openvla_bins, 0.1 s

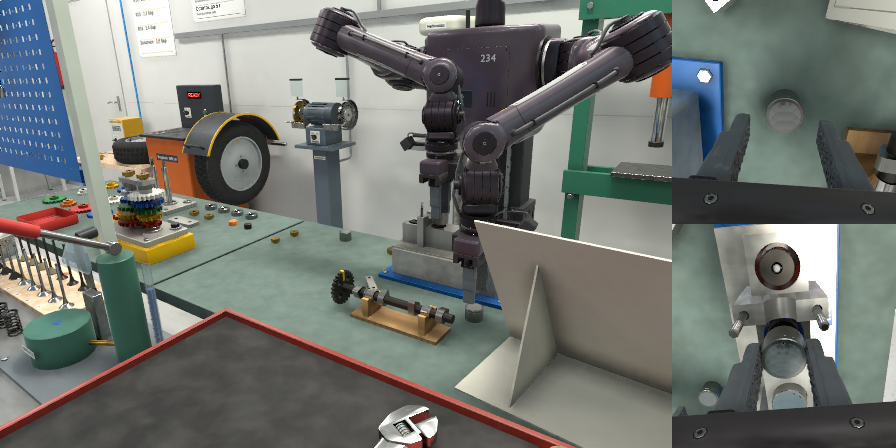R 231 -29 1097, 6 95 32, 61 -28 74, 33. L 266 127 947, 5 94 32, -61 29 -74, 51. Base. Camera 1360, -5 -95 -32

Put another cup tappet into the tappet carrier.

127 128 129 128 128 128 0 128 130 129 128 128 128 118 128 128 128
